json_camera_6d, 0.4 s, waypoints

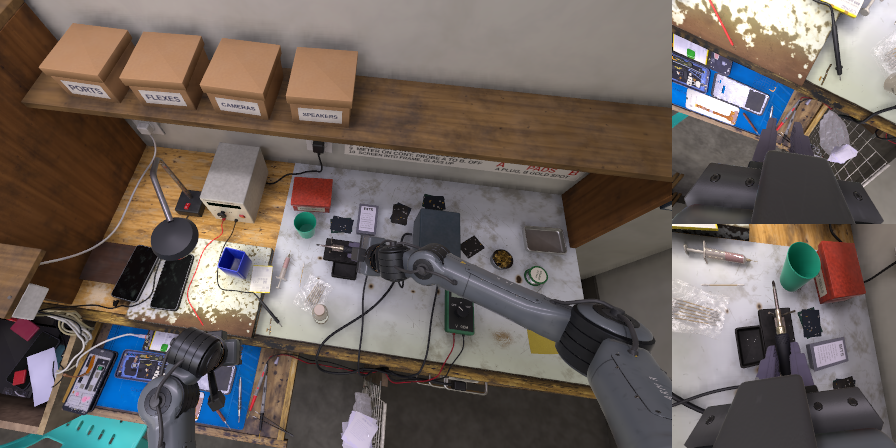R 51 74 894, -38 -5 93, 13 -99 0, 20. L -250 312 761, 0 41 91, 99 -9 4, 22. Base. Head -6 66. Camera 1747, 0 -41 -91
{"right": {"position": [0.051, 0.074, 0.894], "rotation": [-0.917, -0.124, -0.378, 0.133, -0.991, 0.003], "gripper": 0.020}, "left": {"position": [-0.250, 0.312, 0.761], "rotation": [-0.102, -0.908, 0.406, 0.995, -0.092, 0.044], "gripper": 0.022}, "base": [0.000, 0.000, 0.000], "head": [-0.101, 1.151]}

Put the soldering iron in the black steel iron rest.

{"right": {"position": [0.043, 0.059, 0.913], "rotation": [-0.917, -0.114, -0.381, 0.137, -0.990, -0.034], "gripper": 0.001}, "left": {"position": [-0.249, 0.311, 0.761], "rotation": [-0.102, -0.908, 0.406, 0.995, -0.092, 0.043], "gripper": 0.022}, "base": [0.000, 0.000, 0.000], "head": [-0.098, 1.149]}
